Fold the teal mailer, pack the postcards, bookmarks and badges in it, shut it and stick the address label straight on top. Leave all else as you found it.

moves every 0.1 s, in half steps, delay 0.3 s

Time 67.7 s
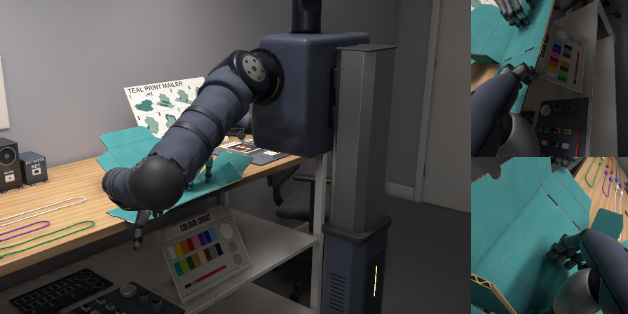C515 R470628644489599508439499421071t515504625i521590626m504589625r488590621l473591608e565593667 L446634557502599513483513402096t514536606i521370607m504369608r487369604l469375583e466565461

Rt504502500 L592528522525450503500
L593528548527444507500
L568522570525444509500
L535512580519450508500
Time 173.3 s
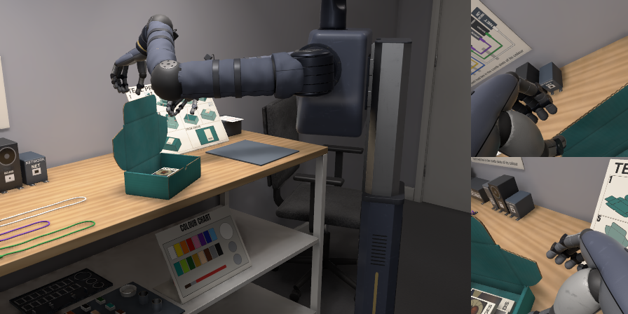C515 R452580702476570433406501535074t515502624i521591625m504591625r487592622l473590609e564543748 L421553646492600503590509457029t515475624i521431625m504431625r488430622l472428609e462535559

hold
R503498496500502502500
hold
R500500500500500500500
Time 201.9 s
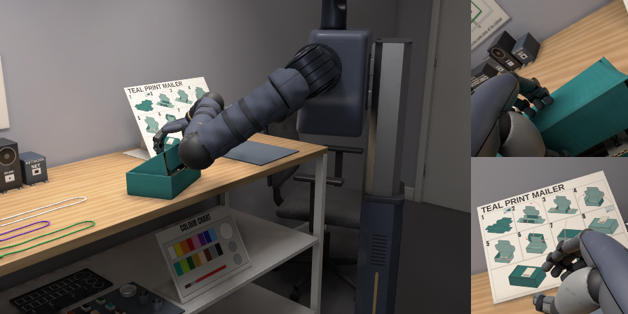C515 R486595725414549489468464588028t515525624i521568625m504569625r488568622l472571609e595546746 L450605649478597508592523469063t515493624i521415625m504414625r487418622l472417609e477578558

R530492621522480467500e526446484 L506512497490500471500t500497500i500502500
R530494621522480467500e525478489 L506514497490500469500m500504500
R530494617522478467500e523504491 L504516497490500471500t500492500i500505500m500506500
R526494606520482469500 L502512498491500475500t500489500i500506500r500501500
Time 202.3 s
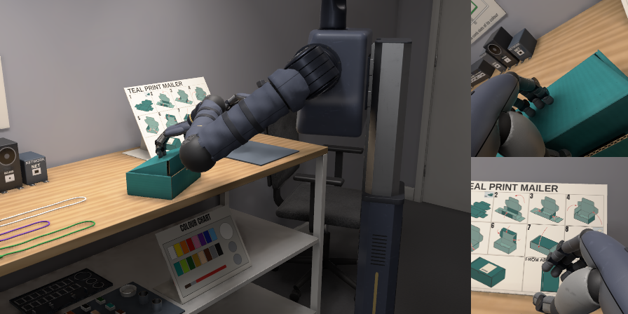C515 R492594748428568487449460576028t515525624i521568625m504569625r488568622l472571609e602521746 L451607649481598507593520469064t515492624i521415625m504412625r487418622l472417609e477579558

R524498594519484473500 L504514497491500481500t501488500i500506500m500507500r500502500
R522496592519484475500 L500510498494500485500i500505500m500506500l500503500
R524494604520480471500 L502510500496500488500t500504500i499500500m500502500r500498500l500496500
R529494615522480467500 L500508500499500492500t499509500i499496500m500498500r500494500l501497500
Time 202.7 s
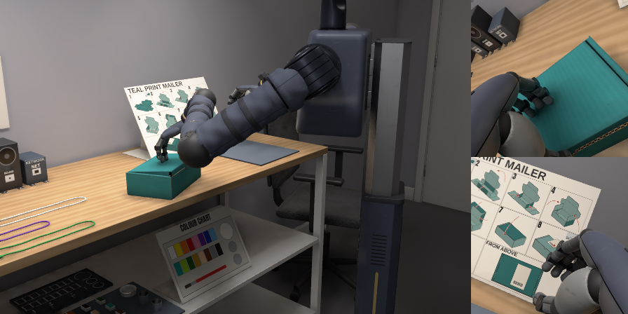C515 R500593776451587491427465559028t515525624i521568625m504569625r488568622l472571609e607521744 L453609648501600500595499468060t515489624i521416625m504413625r487418622l472417609e476577561

R528496617524480467500
R524496604522482471500 L500498498t500505500i500496501l500499500
R514498561512490482500 L500480498m500498501
L494464499500506498500i501497500l500499500
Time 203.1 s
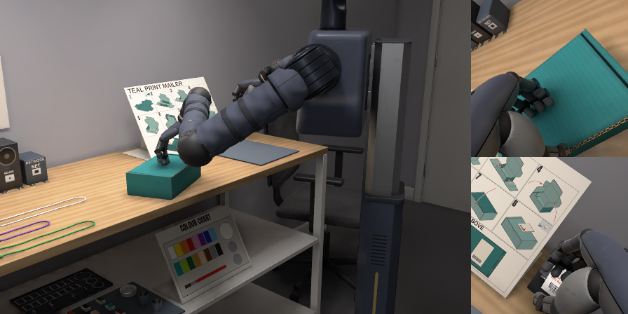C515 R507592798471596498414475544028t515525624i521568625m504569625r488568622l472571609e604528746 L453610648509600497594491468055t515487624i521417625m504417625r487417622l473415609e476577562

R502498500502500500500 L484464500500528500500i500501500l500498500
L474476499502548502500
R500498498 L468482500504556501500
L468486500504556501500
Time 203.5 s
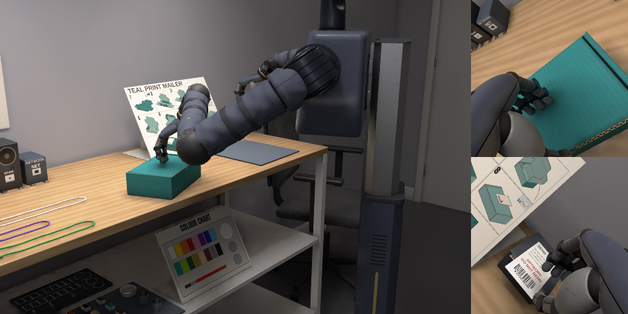C515 R510592812484599505408483535028t515525624i521568625m504569625r488568622l472571609e596533748 L453607648510599497594490467063t515492624i521413626m504414626r487414622l473414609e475576562

R498500500 L466486502504558501500
L468484502506558503500e489474477
L468482500506556503500
L468484500504556501500
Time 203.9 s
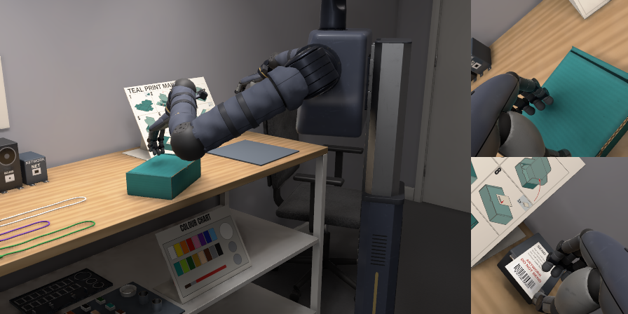C515 R511592812484599506408483534028t515525624i521568625m504569625r488568622l472571609e596533748 L448603648507600495578491438063t515492624i521414626m504414626r487414622l473412609e472571556

L468486500504558501500
L468486500504558503500
L468484500504558503500
L468484502504558501500
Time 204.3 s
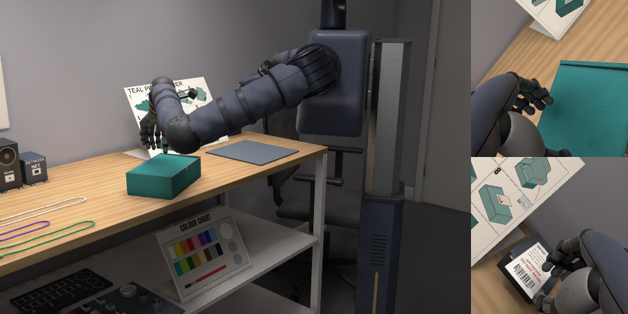C515 R511592812484599506408483534028t515525624i521568625m504569625r488568622l472571609e596533748 L440599649504600496542495409063t515492624i521414626m504414626r487414622l473412609e470566553

L468484502504558501500
L472486500504550503500
L484492500502530502500
hold
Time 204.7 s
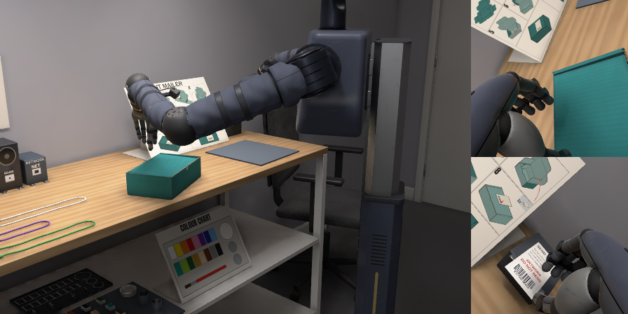C515 R511592812484599506408483534028t515525624i521568625m504569625r488568622l472571609e596533748 L433596649501600498500498400063t515492624i521414626m504414626r487414622l473412609e467561558

hold
hold
hold
hold
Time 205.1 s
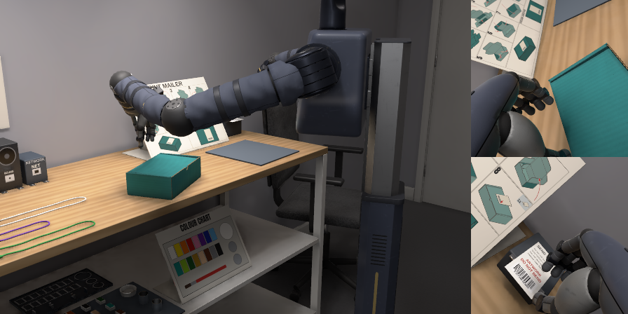C515 R511592812484599506408483535028t515525624i521568625m504569625r488568622l472571609e596533748 L429594650501600500476500403063t515492624i521414626m504414626r487414622l473412609e466558565

L500502498
L499500496
hold
hold
